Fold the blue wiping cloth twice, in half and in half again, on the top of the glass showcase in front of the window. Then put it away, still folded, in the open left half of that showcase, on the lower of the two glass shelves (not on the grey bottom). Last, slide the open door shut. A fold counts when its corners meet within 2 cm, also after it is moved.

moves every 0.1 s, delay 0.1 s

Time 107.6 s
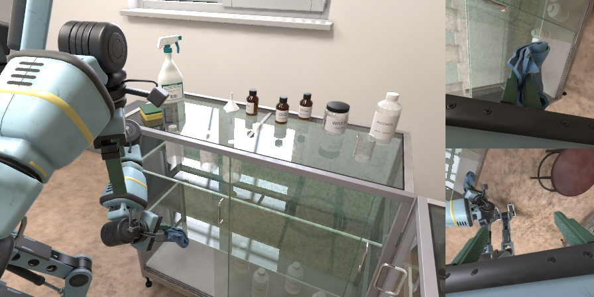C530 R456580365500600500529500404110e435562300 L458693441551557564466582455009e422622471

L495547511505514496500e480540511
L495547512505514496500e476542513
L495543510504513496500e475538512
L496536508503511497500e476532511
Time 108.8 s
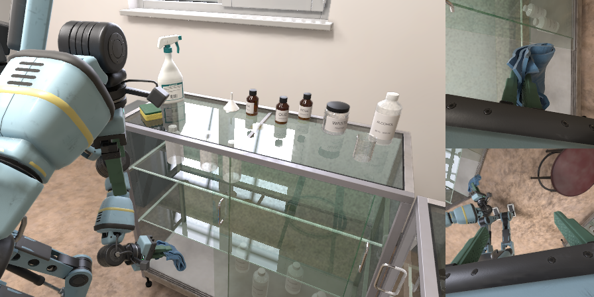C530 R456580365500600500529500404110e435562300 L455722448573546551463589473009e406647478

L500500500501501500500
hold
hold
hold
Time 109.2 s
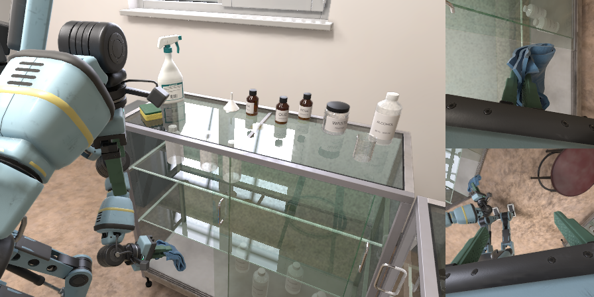C530 R456580365500600500529500404110e435562300 L455722448573545551463589474009e406647478

L500500499e494506504
Le486513508
Le482516509
Le481516508
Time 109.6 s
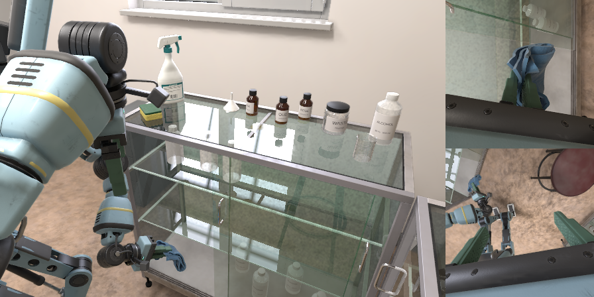C530 R456580365500600500529500404110e435561300 L455722448573546551463589473009e401652481

Le480516506
L500499500e479515505
Le478515503
Le478515501
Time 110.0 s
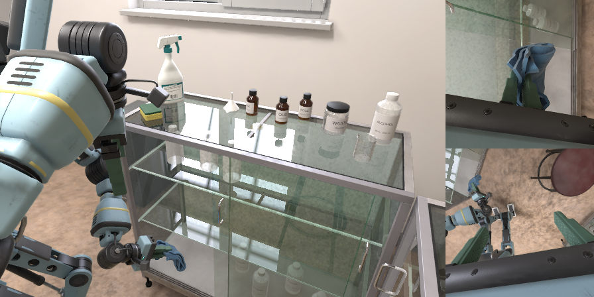C530 R456580365500600500529500404110e435561300 L455722448573546551462589474009e392658483

L501500500e478514499
Le477513497
Le477512495
Le477511493
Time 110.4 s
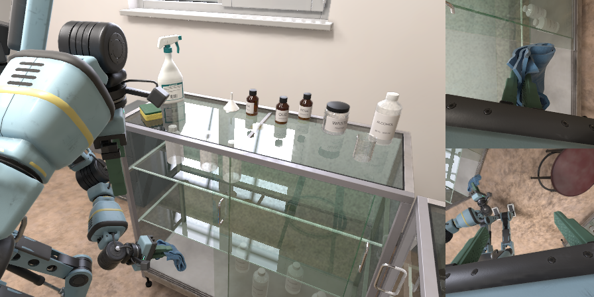C530 R456580365500600500529500404110e435562300 L455722448573546551462589474009e382664482

L500499500e477510492
Le477508490
hold
Le494502496
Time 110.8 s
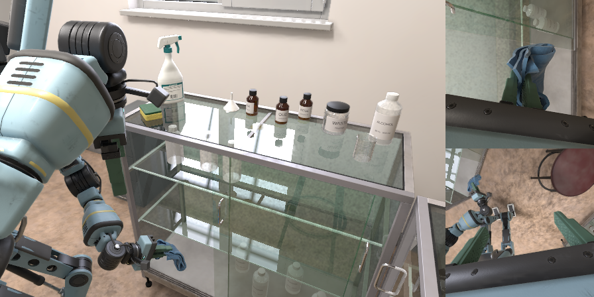C530 R456580365500600500529500404110e435561300 L455722448573546551462589474009e373667478

hold
hold
hold
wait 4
L501499505501498499500
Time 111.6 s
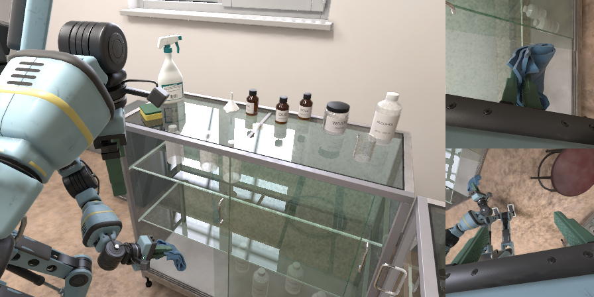C530 R456580365500600500529500404110e435561300 L455722448573546551462589474009e372668478

L502499511502496499500
L503498520503493498500
L504497528503490497500
L506497537504486497500
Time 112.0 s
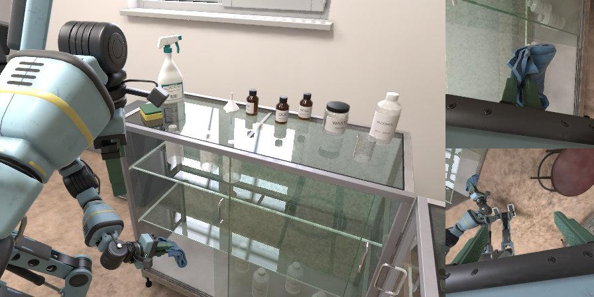C530 R456580365500600500529500404110e435561300 L456721454569543558467590473009e373667479

L507496543504484496500
L508496546504484496500
L509497547504485497500
L512498547504488497500
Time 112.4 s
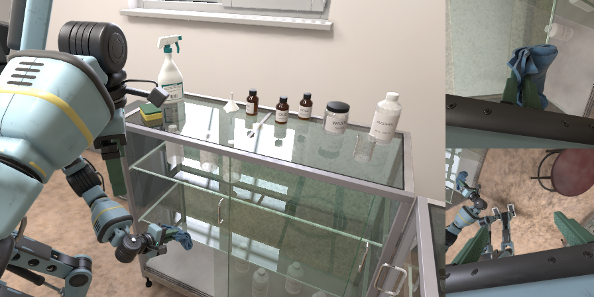C530 R456580365500600500529500404110e435561300 L459720473556536574478593471009e378666480

L515500547503491497500
L519501547501495498500
L522503546500498499500e516492518
L523505546
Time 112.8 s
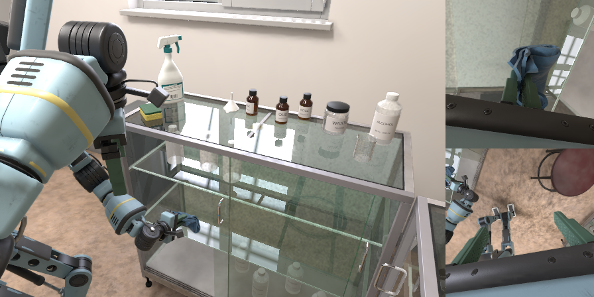C530 R456580365500600500529500404110e435562300 L466720494548533581483594472009e384663486

L523506545
L521510543500500500500
L518513539499500501500
L512517528497500502500
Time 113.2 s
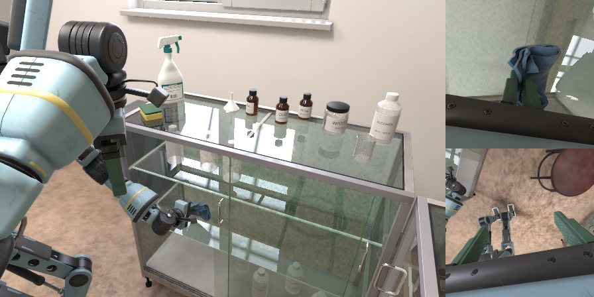C530 R456580365500600500529500404110e435561300 L476724514548533582483594472009e393657488

L506520517495500502500
L498522504493500504500
L492524494491500505500
L488525488489499506500
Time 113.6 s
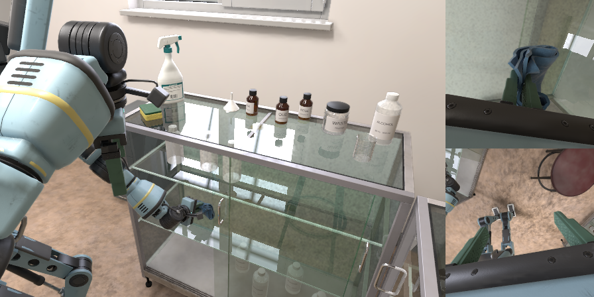C530 R457580365500600500529500404110e435561300 L477733520546542578478591464009e399653480

L487522484489499506500
L487519483490500506500
L489517483491500505500
L491514485492500504500
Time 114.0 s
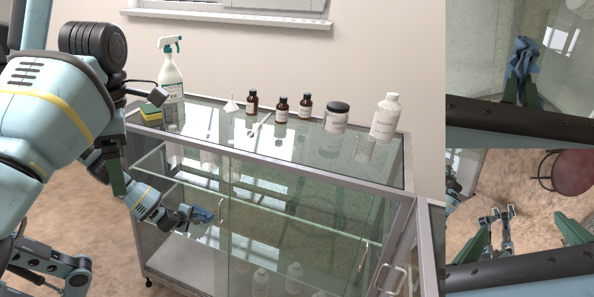C530 R456580365500600500529500404110e435562300 L472742513541557571471582451009e394657483

L492512486493500504500
L495508491495500503500
L497505494496500502500
L498503497
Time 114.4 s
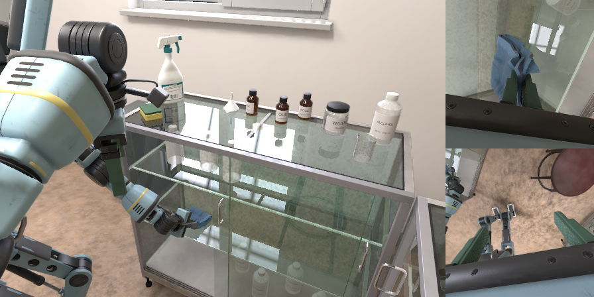C530 R456580365500600500529500404110e435562300 L469746508538565566468576444009e392658484

hold
hold
hold
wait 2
L501499500499499501535
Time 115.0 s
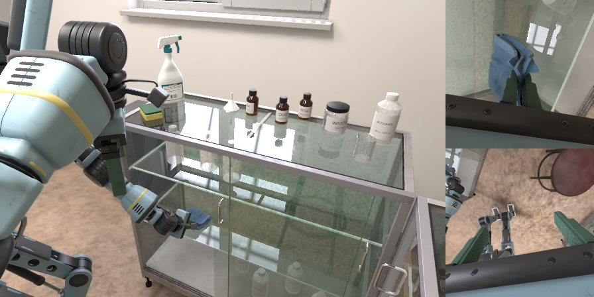C530 R456580365500600500529500404110e435562300 L468747507538565565467576443009e391659484

L501498501
L501497502500500500500
L500499502
L500500500
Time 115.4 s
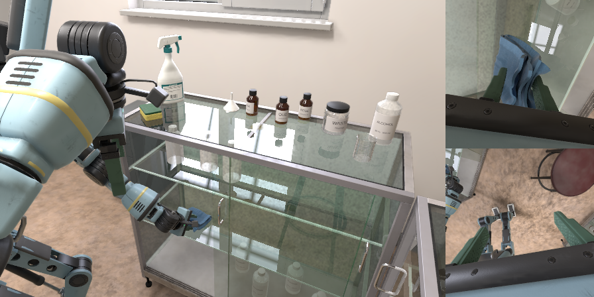C530 R456580365500600500529500404110e435562300 L469744509538565566468576444044e391659486

L500498500
L498495497
L495493493
L492494487
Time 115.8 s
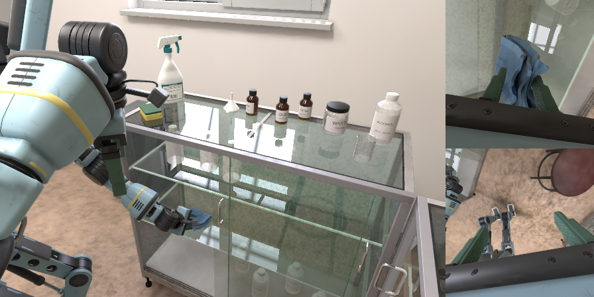C530 R456580365500600500529500404110e435562300 L468743507538566565467575443044e388661488

L490493482500500500506
L487490477
L486487474e484507503
L487485474
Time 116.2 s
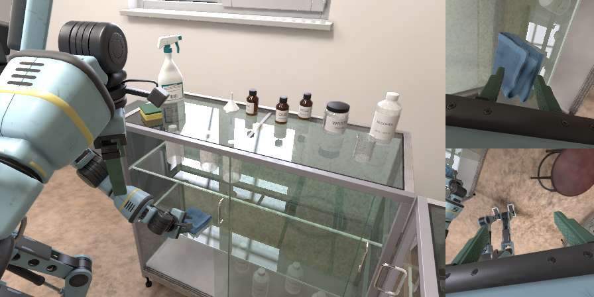C530 R456580365500600500529500404110e435562300 L463738497538566565467575443050e381664489

L489485476
L492488482
L495492488
L498496495
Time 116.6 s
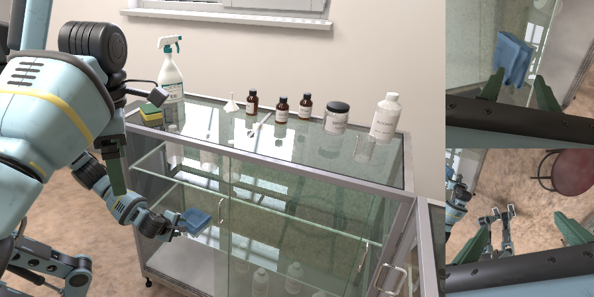C530 R456580365500600500529500404110e435562300 L459733489538566565467575443050e377666488

L499499498
hold
hold
L497499496
L493496489
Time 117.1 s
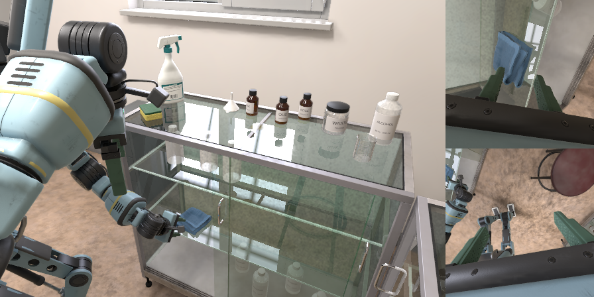C530 R456580365500600500529500404110e435562300 L459733489538566565467575443050e376666488

L487493480
L483491474
L480490471
L481490472
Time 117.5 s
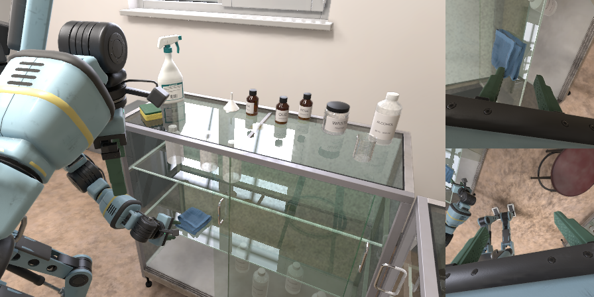C530 R456580365500600500529500404110e435562300 L453729479538566565467575443050e371668485

L486493478
L491496486
L496498494
hold
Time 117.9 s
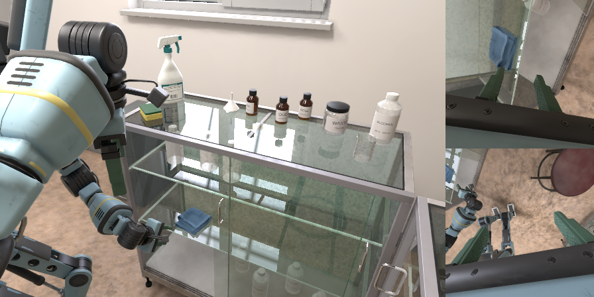C530 R456580365500600500529500404110e435562300 L447727471538566565467575443050e368669482

hold
hold
L500502506501500499474
L501504514503501498500
L502507526506501496500
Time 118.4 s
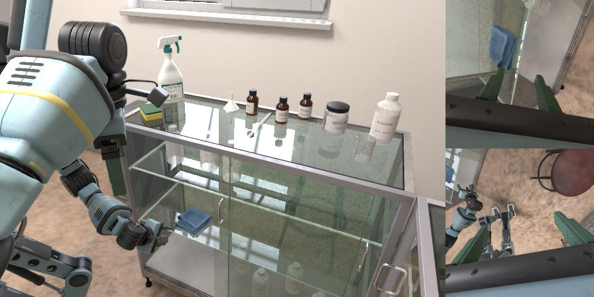C530 R456580365500600500529500404110e435562300 L447727473538565566468576444044e368669483

L503509535509501494500
L504510541510501494500e502498518
L504511542510501494500e503497518
L504511542510501494500
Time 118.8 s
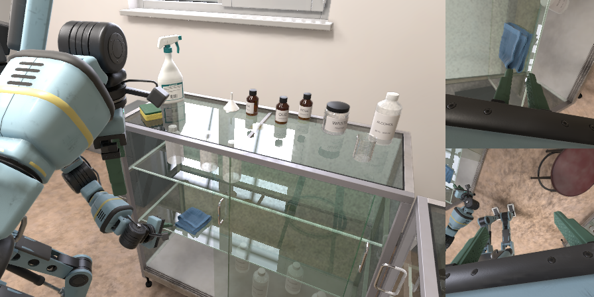C530 R456580365500600500529500404110e435562300 L449731488544552573474586456024e369668490

L504511540509502494500
L506510535507501496500
L507510528504500498500
L509509521502500499500
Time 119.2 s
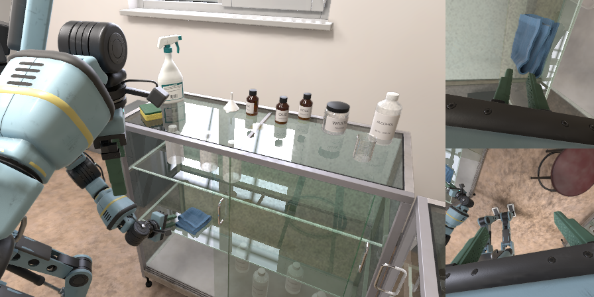C530 R456580365500600500529500404110e435562300 L451736505549539578480592467024e372667493

L509508517
L507506511
L505504507
hold
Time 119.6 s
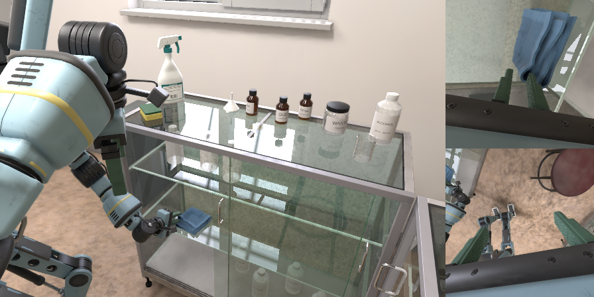C530 R456580365500600500529500404110e435562300 L454739512549538579480593468024e376666492

hold
hold
hold
L500501502
L501501504
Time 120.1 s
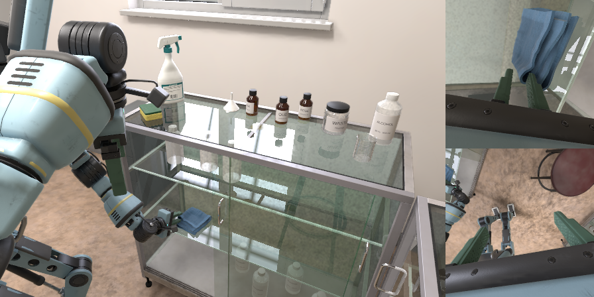C530 R456580365500600500529500404110e435562300 L455739512549538579480593468024e376666492

L502501506
L504501508
L505501509
L505501507500500499492
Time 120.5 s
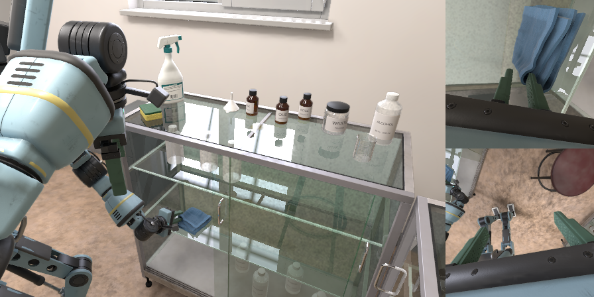C530 R456580365500600500529500404110e435562300 L456740515549538579480593468024e377665492

L503502505
L502502502500501500485
L500503500
L499503499500500500493
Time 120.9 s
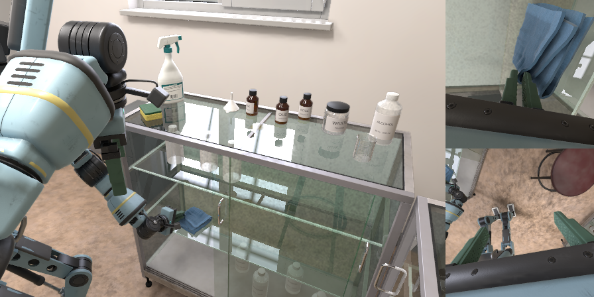C530 R456580365500600500529500404110e435562300 L457740517550537578480593468007e379665492

L499503498
L499502498
hold
L500501500
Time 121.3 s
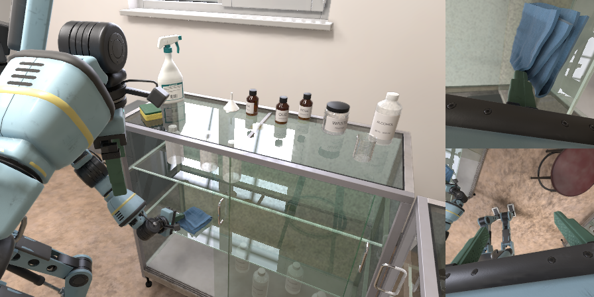C530 R456580365500600500529500404110e435562300 L457741516550537578481593468000e379665490

hold
hold
hold
L498499498
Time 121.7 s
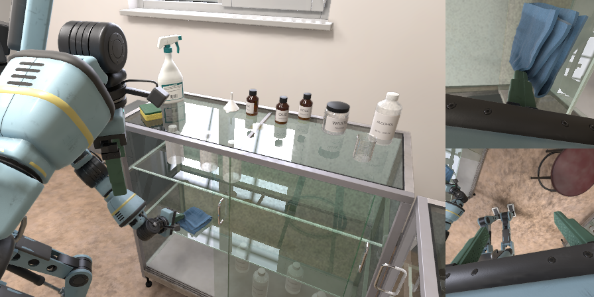C530 R456580365500600500529500404110e435562300 L457742516549537579480593468000e379665490

L496498495
L494496491499499499500
L493495488497497497538
L493496489494494493500
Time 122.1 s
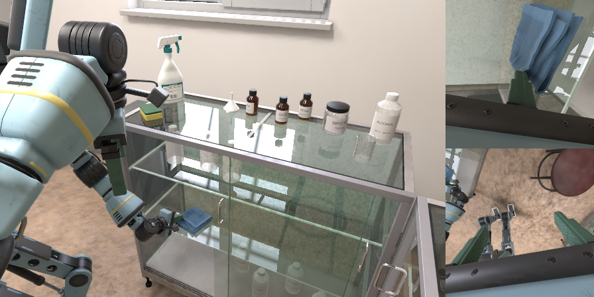C530 R456580365500600500529500404110e435562300 L455740513549538579482593467000e376666491

L495497491491491488500
L497497494487487484500
L498498496484485482500
L499498497484485481500
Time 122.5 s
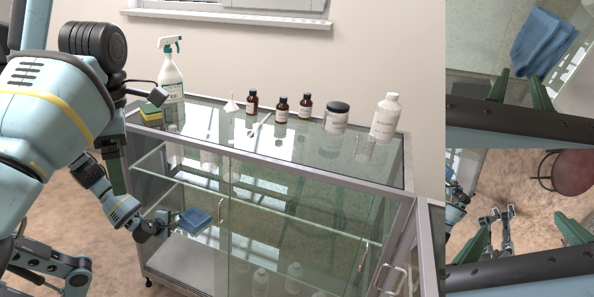C530 R456580365500600500529500404110e435562300 L453739510544541580507587451038e374667490

L499498497484484480500
L499498496484484480500
L499498497484484480500e496501502
L499498497484485480500
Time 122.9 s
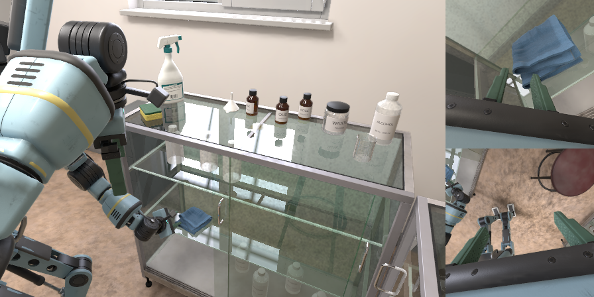C530 R456580365500600500529500404110e435562300 L452738508539548578544565438038e372668490

L499498497484485481500
L499498497483484481500
L500498497483484480500
L499498497485485481500
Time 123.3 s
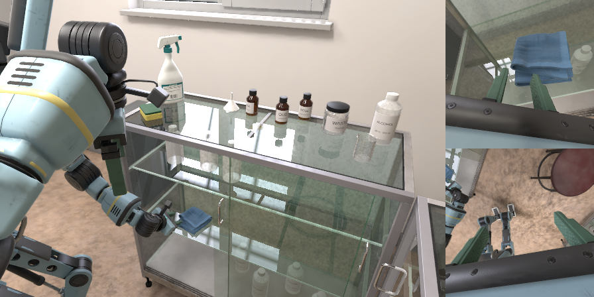C530 R456580365500600500529500404110e435562300 L452737507536556574574531440038e368669490

L499498497486487483500
L500499497490490487500
L500499499494494492500
L500499499497497496500
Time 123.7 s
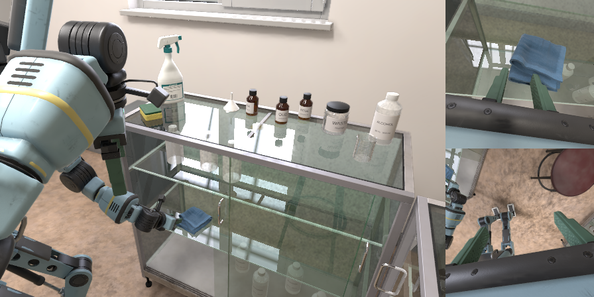C530 R456580365500600500529500404110e435562300 L452737506537561570588502452038e365670489

L499500500
hold
hold
L502500504500501500500
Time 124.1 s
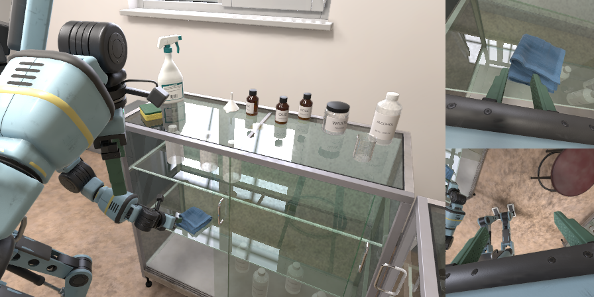C530 R456580365500600500529500404110e435562300 L451737506537561570588499453038e364670489

L504501508
L506502514500502500500
L508503518500504501500
L509503521500504501500
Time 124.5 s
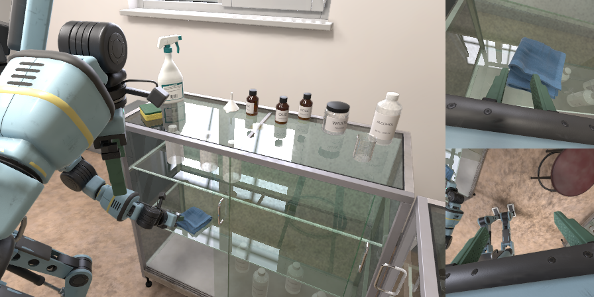C530 R456580365500600500529500404110e435562300 L454737511540562568587500450038e365669492

L509504520500503500500
L507506517
L505508514500501500500
L505509510
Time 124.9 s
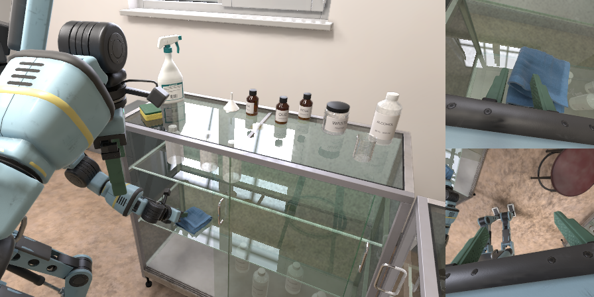C530 R456580365500600500529500404110e435562300 L457740519541561567585500447038e368668496

L503510507500501500490
L503507504
L502504503
hold
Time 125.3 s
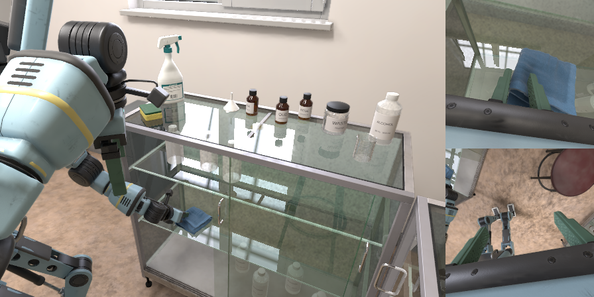C530 R456580365500600500529500404110e435562300 L458743521542561567585500447028e371667495

hold
L500500500500500500490
hold
L500500500500500500497
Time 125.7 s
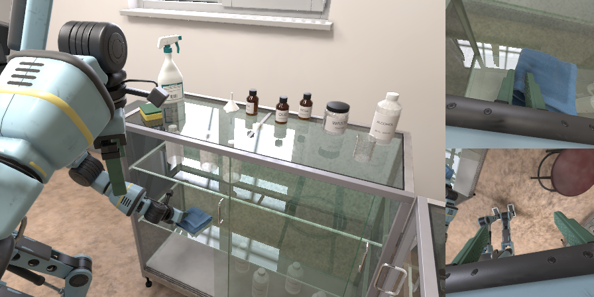C530 R456580365500600500529500404110e435562300 L458743522542561567585500447018e371667495

hold
L500500500500500500493
hold
hold
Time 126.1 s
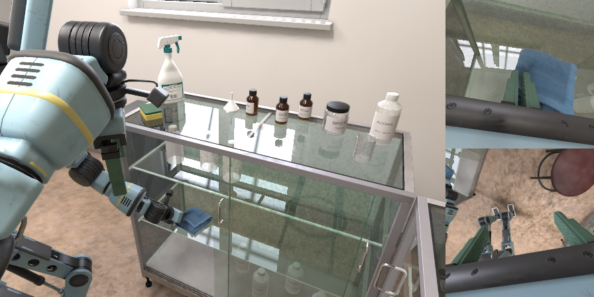C530 R456580365500600500529500404110e435562300 L458743522542561567585500447007e371667495

hold
L500500500500500500495
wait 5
L500498500500499500500
L500497499
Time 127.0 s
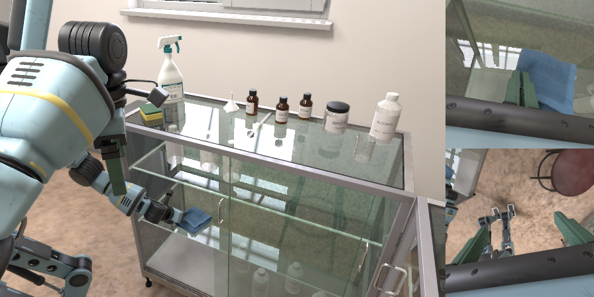C530 R456580365500600500529500404110e435562300 L458743522542561567585500447004e371667495

L499495499500498500500
L499493499500496500500
L499493498500496500500
L498494496500496500500
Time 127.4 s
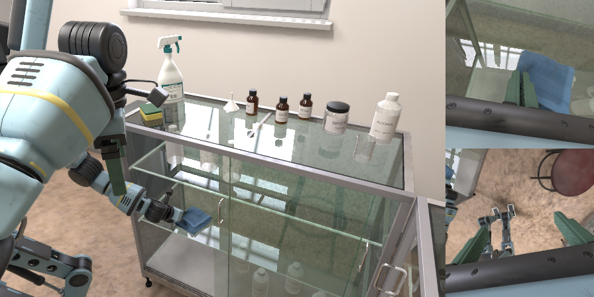C530 R456580365500600500529500404110e435562300 L458741521539561568587500451004e371667495

L497496495500496500500
L497497494500497500500e502499498
L498498495500498500500e502499500
L499498498500498500500
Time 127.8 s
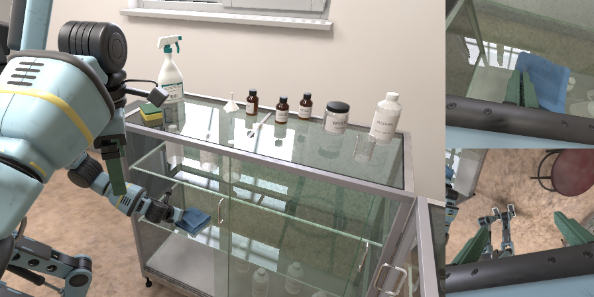C530 R456580365500600500529500404110e435561300 L457739519536561570589499455004e371667494

hold
hold
hold
L500500499
L500500498
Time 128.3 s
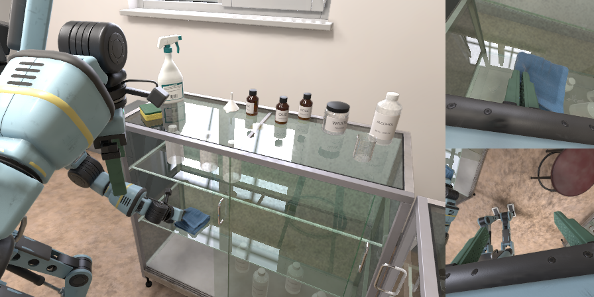C530 R456580365500600500529500404110e435562300 L457738518535561571590499456004e371667493

L499500496
L499501494
L499500494
L500500494
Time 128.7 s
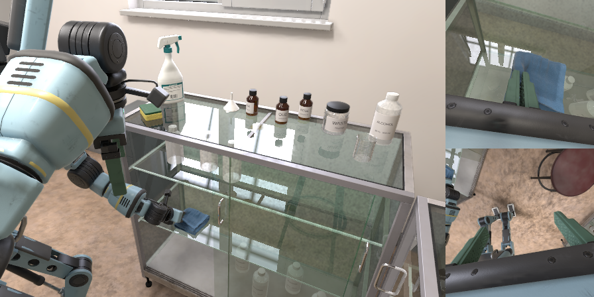C530 R456580365500600500529500404110e435562300 L457739516535561571590499456004e371667492

L500500495
L500500497
hold
hold
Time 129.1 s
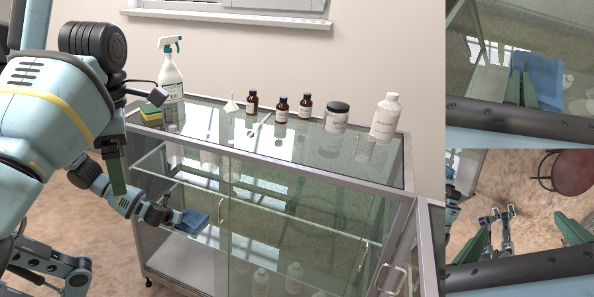C530 R456580365500600500529500404110e435562300 L457739515535561571590499456004e371667491

hold
L500500500499500501500
L500501500497500502500
L499501499494501503500
L499501499493502504500
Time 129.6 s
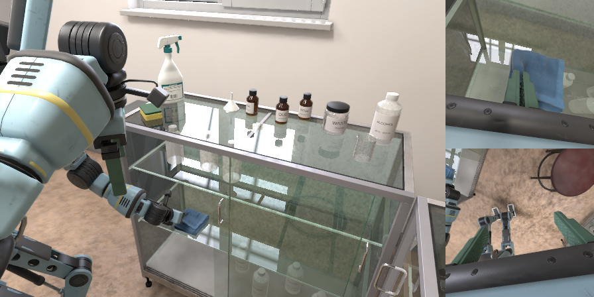C530 R456580365500600500529500404110e435562300 L457739514534566567589500455004e370668492

L499502500492502504500
L499503499491502505500
L499503498492502505500
L498502498493501504500
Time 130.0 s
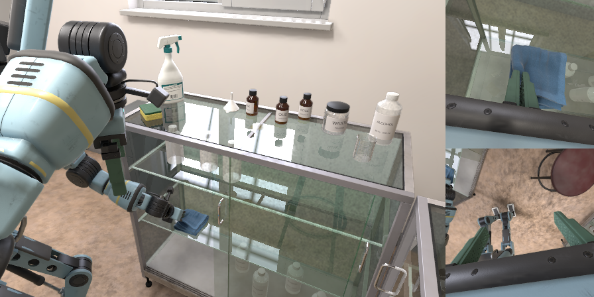C530 R456580365500600500529500404110e435562300 L456740514531576557588500452004e369668495

L497501496496501502500
L496501495498501501500
L496501495
hold
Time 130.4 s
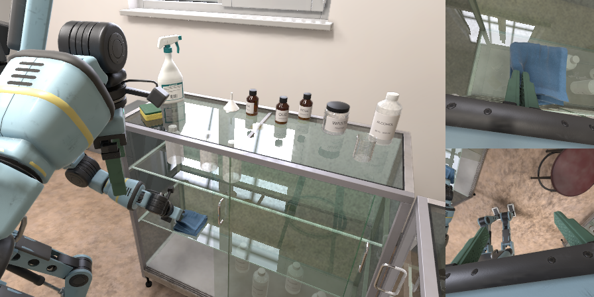C530 R456580365500600500529500404110e435562300 L455740512530579553587500451004e367668495

L499500499
hold
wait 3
L500498501501498500500
L501496502501497499500
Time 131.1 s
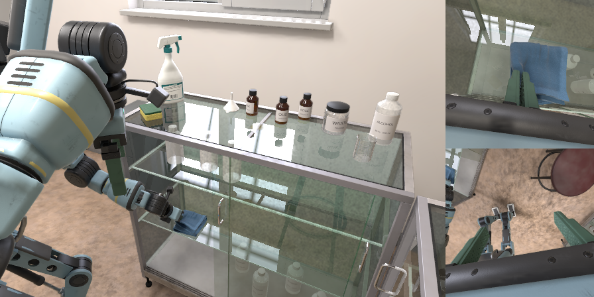C530 R456580365500600500529500404110e435562300 L454740512530579554587500452004e367668495

L501493503502496499500
L501490505503495499500
L502488505504494498500
L502488505504493498500
